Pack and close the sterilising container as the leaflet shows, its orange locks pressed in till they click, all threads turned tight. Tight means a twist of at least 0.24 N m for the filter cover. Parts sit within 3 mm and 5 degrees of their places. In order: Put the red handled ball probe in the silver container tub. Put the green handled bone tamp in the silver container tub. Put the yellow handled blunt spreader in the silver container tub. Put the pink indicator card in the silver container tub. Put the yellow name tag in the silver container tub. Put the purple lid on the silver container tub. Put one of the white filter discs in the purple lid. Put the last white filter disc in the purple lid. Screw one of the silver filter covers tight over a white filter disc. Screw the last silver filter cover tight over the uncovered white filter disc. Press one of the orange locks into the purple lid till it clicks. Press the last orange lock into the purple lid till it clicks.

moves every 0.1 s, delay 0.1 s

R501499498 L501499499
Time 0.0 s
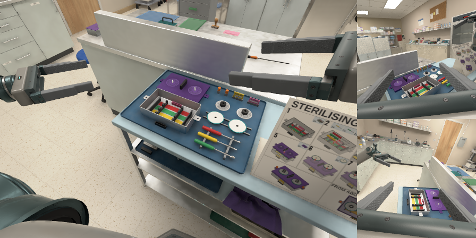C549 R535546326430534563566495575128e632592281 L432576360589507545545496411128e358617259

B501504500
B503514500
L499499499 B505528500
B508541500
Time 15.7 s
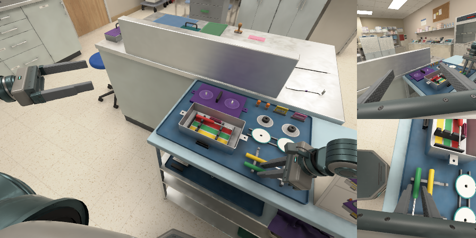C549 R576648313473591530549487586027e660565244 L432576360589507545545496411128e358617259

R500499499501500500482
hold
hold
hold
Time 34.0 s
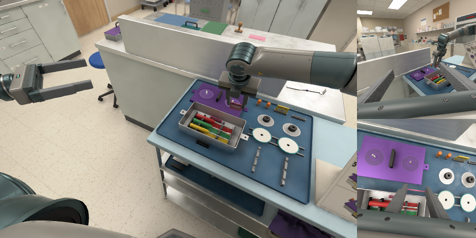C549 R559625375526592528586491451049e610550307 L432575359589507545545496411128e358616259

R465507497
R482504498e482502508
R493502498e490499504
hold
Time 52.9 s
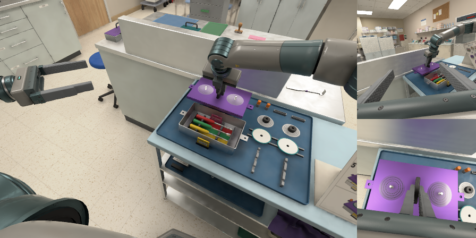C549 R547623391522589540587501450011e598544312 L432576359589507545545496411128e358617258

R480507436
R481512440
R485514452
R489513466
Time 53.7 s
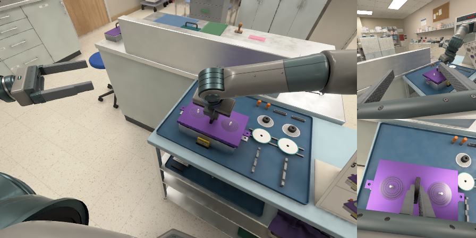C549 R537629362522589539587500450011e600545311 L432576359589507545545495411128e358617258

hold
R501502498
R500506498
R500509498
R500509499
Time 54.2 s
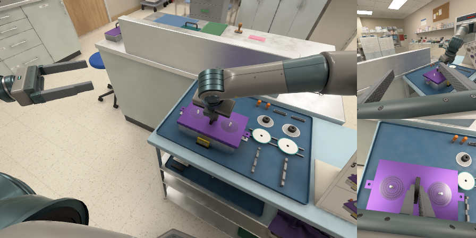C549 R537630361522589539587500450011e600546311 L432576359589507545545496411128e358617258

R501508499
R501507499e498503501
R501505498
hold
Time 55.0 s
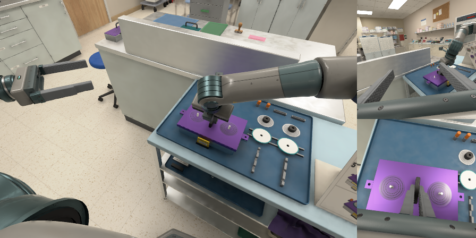C549 R537634361522589540587500450017e600548312 L432576359589507545545496411128e358617259

hold
R501498498
R501491498
R501482499
R501472499
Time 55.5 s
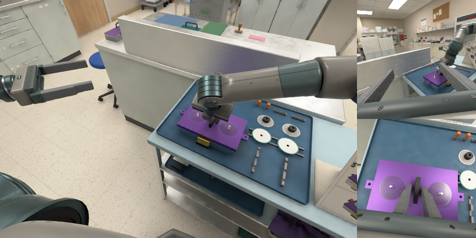C549 R537633361522589539587500450027e600547312 L432576359589507545545496411128e358617259

R501466499
R503459498
R508453498500500500503e508469492
R520453496499500500500e519468486
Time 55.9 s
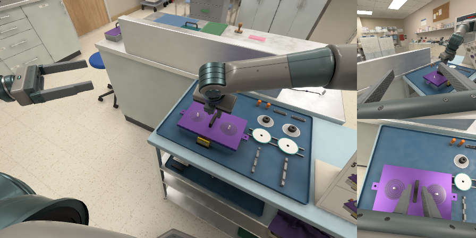C549 R537623362522589540587500450027e601541311 L432576359589507545545496411128e358617259

R534458494499500501524e530473480
R549473491498500501500e542484474
R559488490498500501522e549496470
R563504489498500501500e550505468
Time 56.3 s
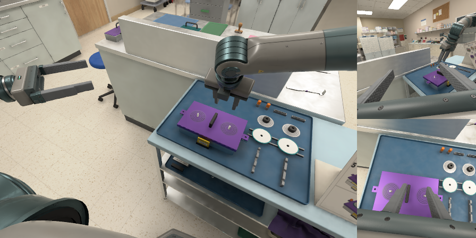C549 R549608360522590538587500450069e615532302 L432576359589507545545496411128e358617259

R563515489498500501519e549512467
R560525490498500501500e545517468
R557531490498500501500
R553538491498501501500
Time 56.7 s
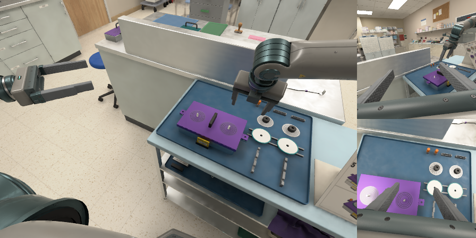C549 R567612357520591537587500451096e627535293 L432576359589507545545496411128e358617259

R549542492498501501500
R541548493
R533548494499500500500e516529485
R521542495e510522491
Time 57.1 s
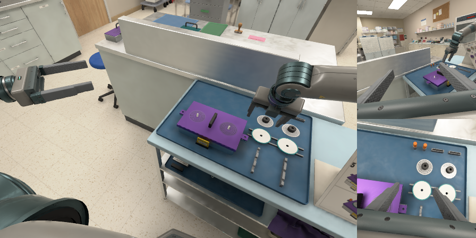C549 R584627355519592534587500450096e638544283 L432576359589507545545496411128e358617259

R511531497
R504517498500500500500
hold
R501501498
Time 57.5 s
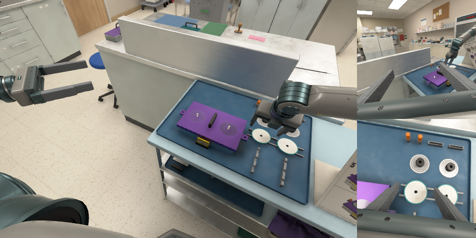C549 R590639354519592534587500450096e641551281 L432576359589507545545496411128e358617258

hold
hold
R501504499
R501510499500500500495
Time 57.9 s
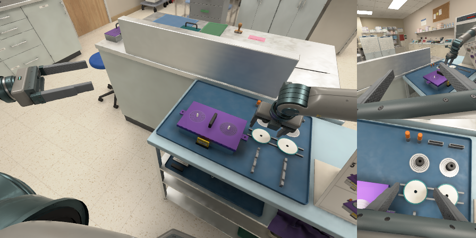C549 R590640353519592533587500450096e641551281 L432576359589507545545496411128e358617259

R501517499
R501519499
R501517499
R500512499
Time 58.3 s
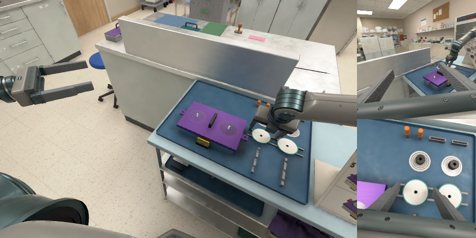C549 R590646353519592533587500450091e640555282 L432576359589507545545496411128e358617259

R500506498
hold
hold
R501500499500500501485
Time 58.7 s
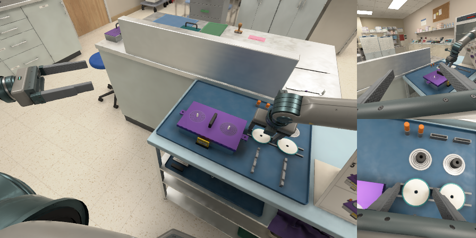C549 R590648353519592533587500450091e640557282 L432576359589507545545496411128e358617259

hold
hold
hold
R501498499500500500495
R501492499
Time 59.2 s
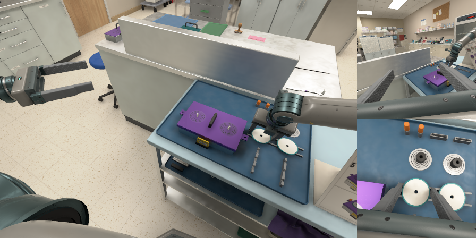C549 R590648353519592533587500450079e641557282 L432576360589507545545496411128e358617259

R501483499
R499471499e501482499 Le499499501
R496462499e500475500
R488454502e495471505
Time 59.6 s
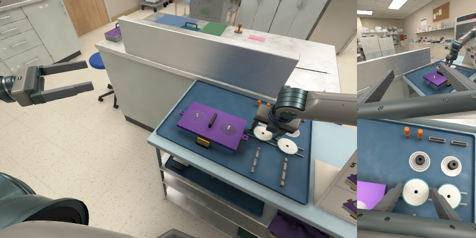C549 R590640353519592533587500450079e641552281 L432576359589507545545496411128e358617258

R478450505e488472512
R465454508e477473522
R455461511
R446471513
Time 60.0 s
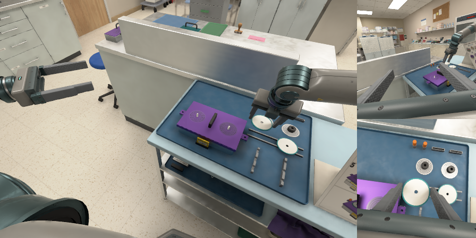C549 R579624356519592533587500450079e635542287 L432576360589507545545495411128e358617259

R442478514
R440485514
R439491514501500500500e451495536
R439497514e447497535
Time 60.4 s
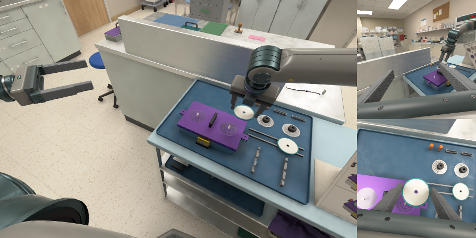C549 R559618362519593533587500450079e620539299 L432576359589507545545496411128e358616259

R438501515
R439505515
R440509514
R443514513
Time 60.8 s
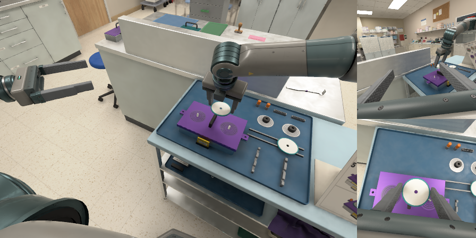C549 R541619367519592533587500450079e606539308 L432576359589507545546495411128e358616258

R448518512
R461519508
R476517505
R490511502
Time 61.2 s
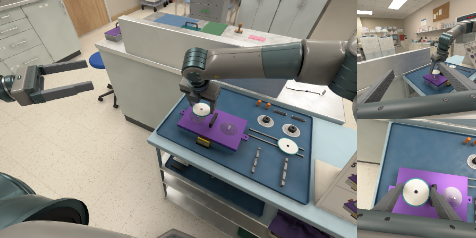C549 R524626371519592533587500450079e588546316 L432576359589507545545495411128e358616258

hold
hold
hold
hold
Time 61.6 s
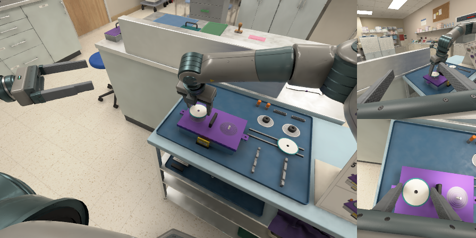C549 R523628371519592534587500450079e586547316 L432576359589507545545496411128e358616258

R500504498
R499510498
R500514498
R500513498
R501512498
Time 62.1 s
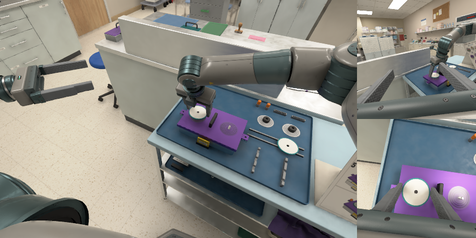C549 R522631371519592533587500450079e586549317 L432576359589507545545496411128e358616258

R500511498e497506501
Re497504501
R500503499
hold
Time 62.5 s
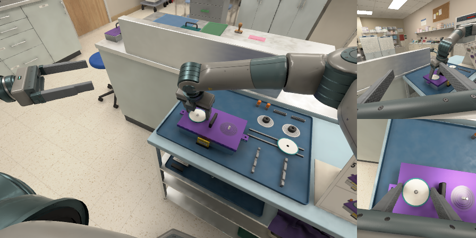C549 R522635371519592533587500450079e586551317 L432576359589507545545496411128e358617258

hold
hold
R501499499500500500510
R501499499500500500509
hold
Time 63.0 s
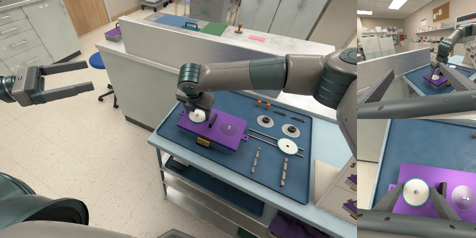C549 R522636371519592533587500450081e586552317 L432576359589507545545496411128e358617258

hold
R501494499
R501485499
R501475499
